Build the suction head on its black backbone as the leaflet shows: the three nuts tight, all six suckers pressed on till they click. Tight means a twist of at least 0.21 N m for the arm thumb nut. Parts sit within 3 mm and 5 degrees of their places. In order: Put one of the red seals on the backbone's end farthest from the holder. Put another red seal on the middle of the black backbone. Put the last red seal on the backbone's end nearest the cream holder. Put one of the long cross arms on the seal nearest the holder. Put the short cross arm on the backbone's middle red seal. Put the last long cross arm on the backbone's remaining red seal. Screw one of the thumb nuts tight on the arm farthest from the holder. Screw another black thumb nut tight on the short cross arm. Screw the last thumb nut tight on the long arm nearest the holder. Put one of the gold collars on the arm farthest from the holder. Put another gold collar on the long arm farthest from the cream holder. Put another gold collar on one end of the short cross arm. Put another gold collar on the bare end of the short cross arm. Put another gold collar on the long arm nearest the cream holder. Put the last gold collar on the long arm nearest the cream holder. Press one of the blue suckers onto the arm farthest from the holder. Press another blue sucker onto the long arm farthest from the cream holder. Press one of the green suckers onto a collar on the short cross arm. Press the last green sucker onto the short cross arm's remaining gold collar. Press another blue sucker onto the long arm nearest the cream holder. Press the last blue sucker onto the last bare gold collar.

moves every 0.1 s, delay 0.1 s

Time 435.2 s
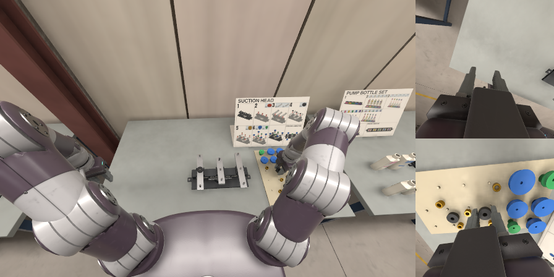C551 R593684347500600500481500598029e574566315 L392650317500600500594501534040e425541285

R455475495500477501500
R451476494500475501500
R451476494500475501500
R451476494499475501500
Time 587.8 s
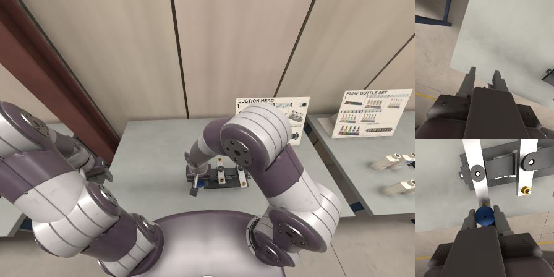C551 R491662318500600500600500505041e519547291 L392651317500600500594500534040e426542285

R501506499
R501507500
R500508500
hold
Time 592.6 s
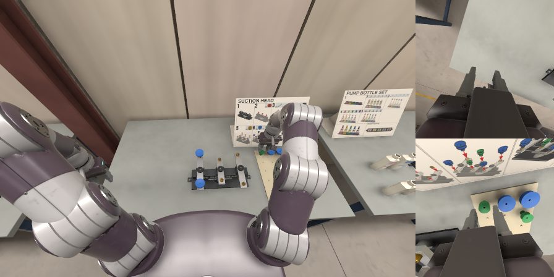C551 R580681378500600500600500505037e566576329 L392651317500600500594500534040e426542285

R499504499
R499510499499500500500
R499514499
R500516500
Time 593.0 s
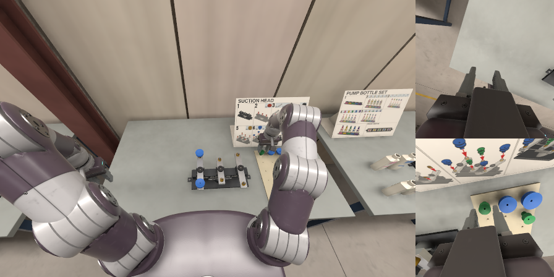C551 R579684378500600499600500505037e566578331 L392651317500600500594500534040e426542285

R500514499
R500511499
R500506499
hold
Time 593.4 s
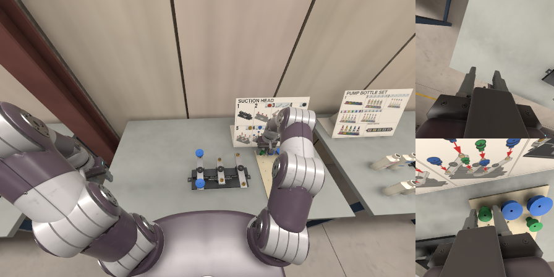C551 R579690378500600499600500505037e567582332 L392651317500600500594500534040e426542285

hold
R500499499500500500484
hold
hold
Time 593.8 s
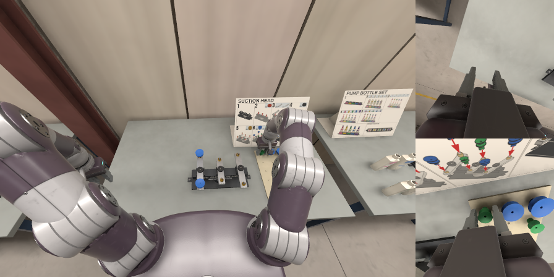C551 R579690378500600499600500505029e567582332 L392651317500600500594500534040e426542285

hold
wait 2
R500492499
R499484499
R492475496
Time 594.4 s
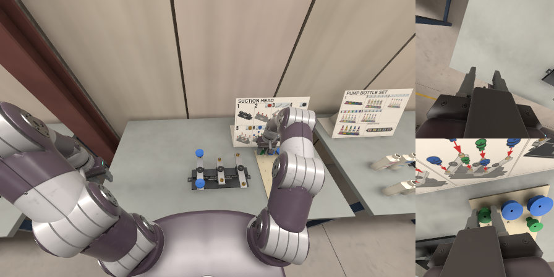C551 R579687377500600500600500505029e566580331 L392651316500600500594500534040e426542285

R482468492
R471465488
R462467484500500500500
R458468483
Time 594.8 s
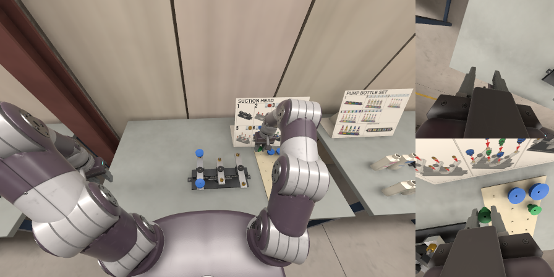C551 R568674373501600501600499505029e559567325 L392651317500600500594500534040e426542285

R457468483
R456471482
R455476481
R453482481
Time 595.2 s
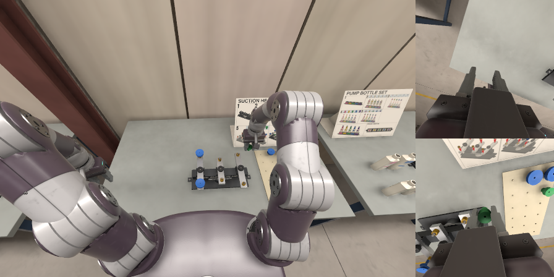C551 R549662366501600501600499505029e548555316 L392651317500600500594500534040e426542285

R451487481
R450491480500500501500
R449494480
R452496481
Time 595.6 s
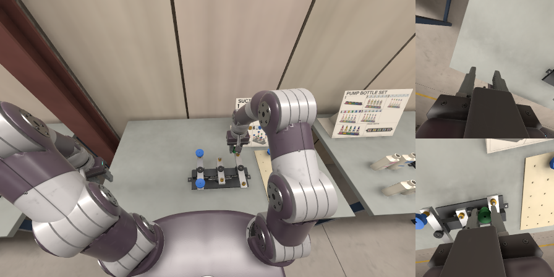C551 R525657357501600501600499505029e538551309 L392651317500600500594500534040e426542285

R458498483
R473503488
R488507494
R497505497
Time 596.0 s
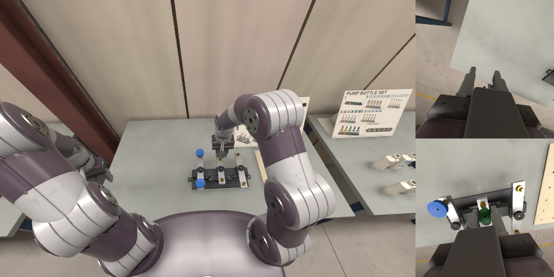C551 R515659353500600501600500505029e532551308 L392651317500600500594500534040e426542285

hold
hold
hold
hold
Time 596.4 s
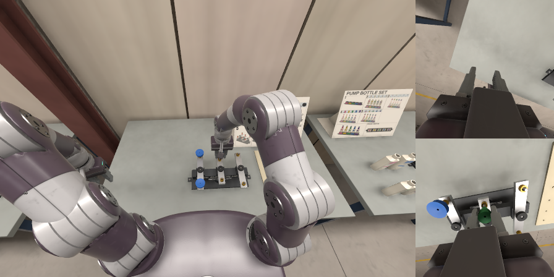C551 R515659353500600500600500505029e531551308 L392651317500600500594500534040e426542285

hold
R502500499
hold
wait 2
R500500499
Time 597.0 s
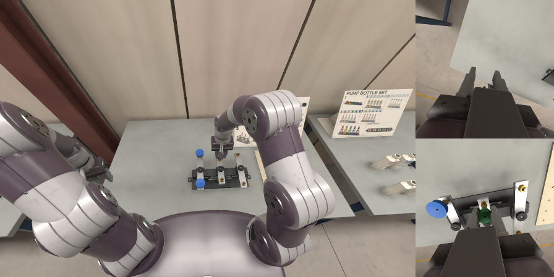C551 R515659352500600501600500505029e532551308 L392651317500600500594500534040e426542285

R500502500
R500503500
R500504500
R500504499
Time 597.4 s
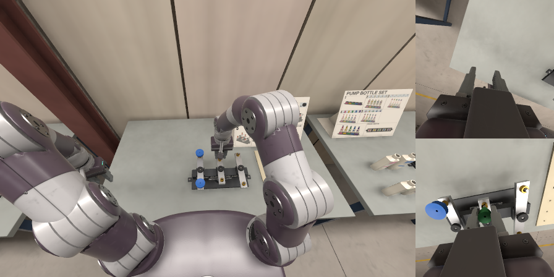C551 R515661353500600500600500505029e531552309 L392651317500600500594500534040e426542285

R501504499
R501504499
R501504499
R501504499
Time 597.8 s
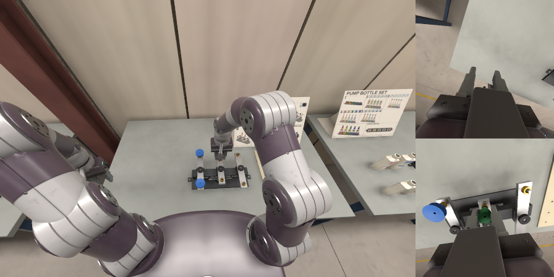C551 R515663353500600500600500505029e531553310 L392651317500600500594500534040e426542285

R501504499
R501503499
hold
hold
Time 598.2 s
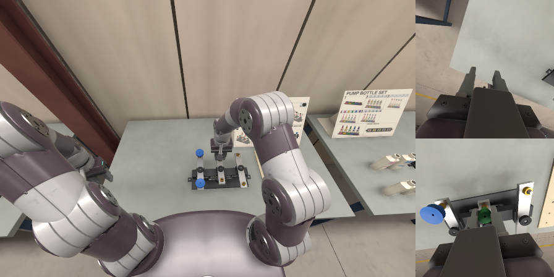C551 R515664353500600500600500505029e530554311 L392651317500600500594500534040e426542285

hold
R501500499
R501499499
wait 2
R501498499500500501514
R501498499500500501509
hold
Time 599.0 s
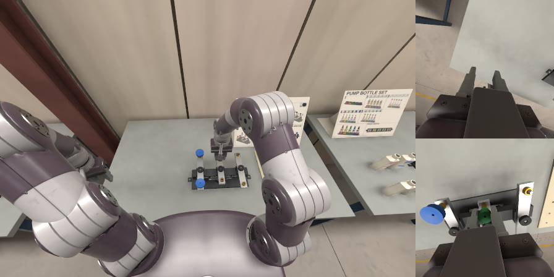C551 R515664353500600500600500505040e531554310 L392651317500600500594500534040e426542285

hold
R501496499
R500490499
R504482499
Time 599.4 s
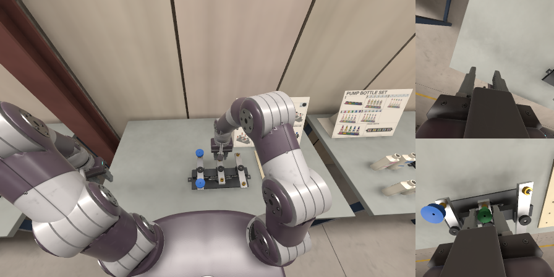C551 R515662353500600500600500505038e531553309 L392651317500600500594500534040e426542285

R510475500
R524480502
R540495504
R551507506499500500500
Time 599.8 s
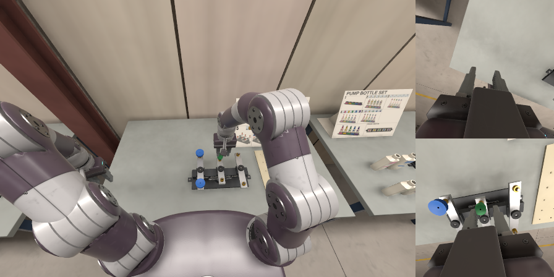C551 R522655354499600501600501505038e537549307 L392651317500600500594500534040e426542285

R555512506
R555513506
R554514505
R554514505
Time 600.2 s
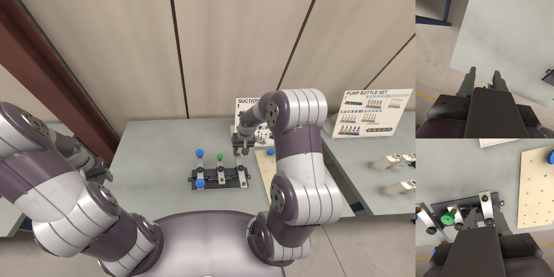C551 R547660357499600500600501505038e548552311 L392651317500600500594500534040e426542285

R555515505
R555515506
R554515506
R554515506
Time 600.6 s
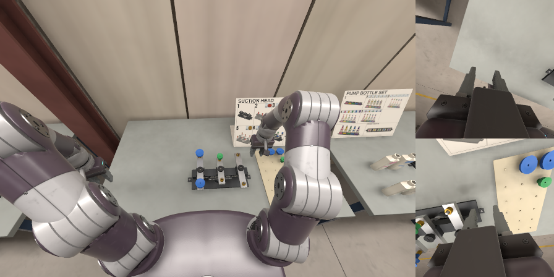C551 R567666360499600499600501505038e560558316 L392651317500600500594500534040e426542285

R554516505
R554516505
R554516505
R551516506
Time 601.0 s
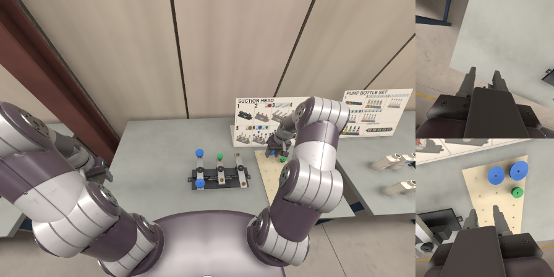C551 R593674363499600500600501505038e573567320 L392651317500600500594500534040e426542285

R546517505
R534516503
R518514501
R506510500
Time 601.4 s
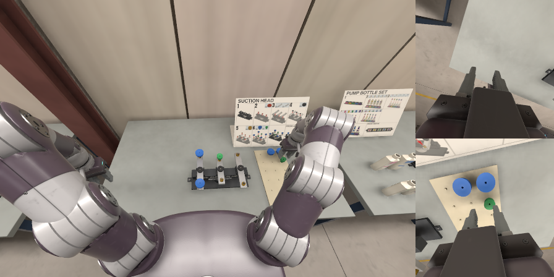C551 R606680365499600499600501505038e582575322 L392651317500600500594500534040e425542285

hold
hold
hold
hold
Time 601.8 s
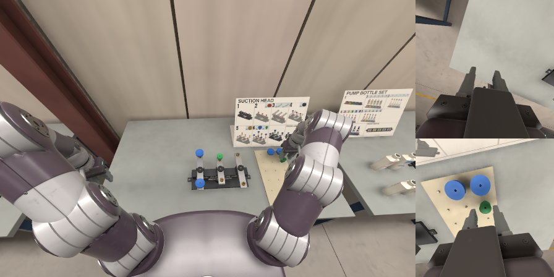C551 R607682365500600500600500505038e582576322 L392651317500600500594500534040e426542285

R500500499500500501500
hold
R501504500
R501508500
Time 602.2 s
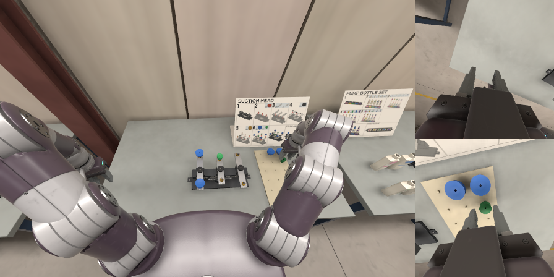C551 R607683366499600500600501505038e583577323 L392651317500600500594500534040e426542285

R501512500
R500514500
R500514499
R500511499501500499500
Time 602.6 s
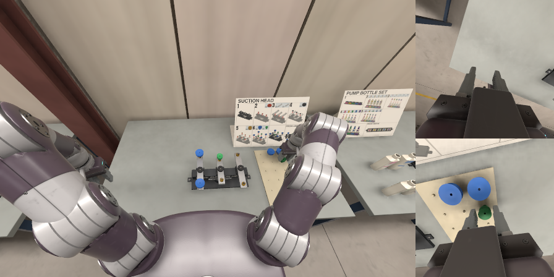C551 R608689366499600499600501505038e584582324 L392651317500600500594500534040e426542285

R500505499
hold
hold
R500499499500500500483
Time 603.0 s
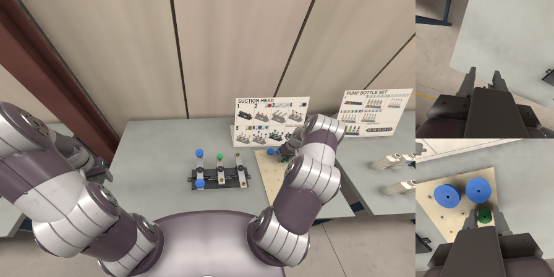C551 R608690366500600500600500505037e584583324 L392651317500600500594500534040e426542285

hold
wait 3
R499499499500500500490
hold
hold
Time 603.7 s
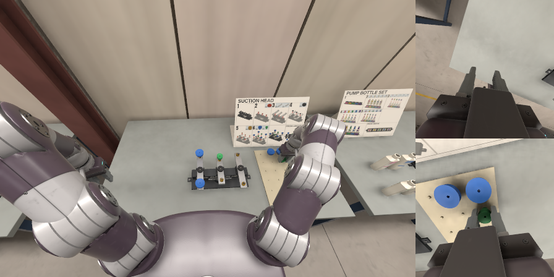C551 R607690366500600500600500505029e584583324 L392651317500600500594500534040e426542285

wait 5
R499493499
R498487498
R491480495
R482475492
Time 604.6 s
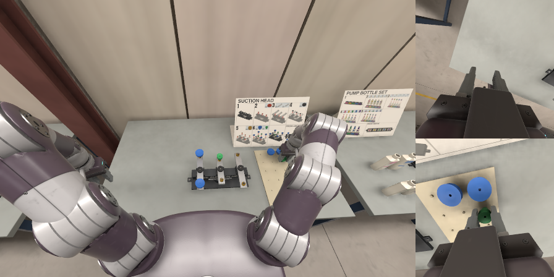C551 R607687365500600500600500505029e582578323 L392651317500600500594500534040e426542285

R469475487
R459478482
R455481480
R454481480
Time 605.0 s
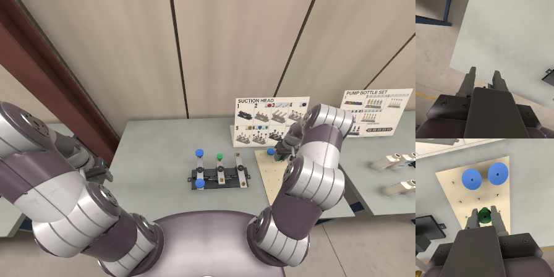C551 R593677359501600501600499505029e572565318 L392651317500600500594500534040e426542285

R454481480
R455481480
R455481479
R455481479
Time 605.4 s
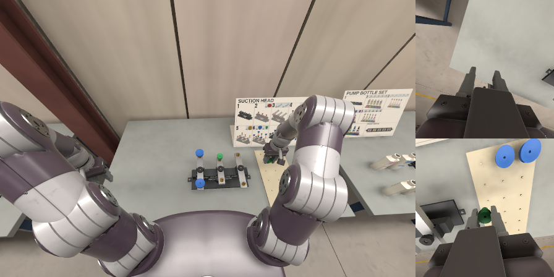C551 R574669351501600501600499505029e560555311 L392651317500600500594500534040e426542285

R455482479
R455483480
R454485480
R454487480
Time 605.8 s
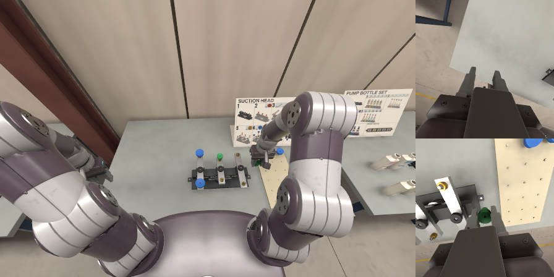C551 R552661341501600501600499504029e549547302 L392651317500600500594500534040e426542285

R453490479500500501500
R453492479
R453493479
R453494479
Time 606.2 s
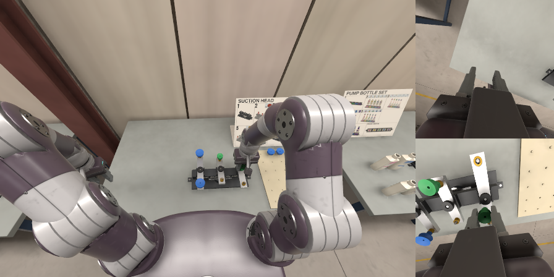C551 R532658333501600501600499504029e540544294 L392651317500600500594500534040e426542285

R456496481
R463498483
R477502489
R490506495
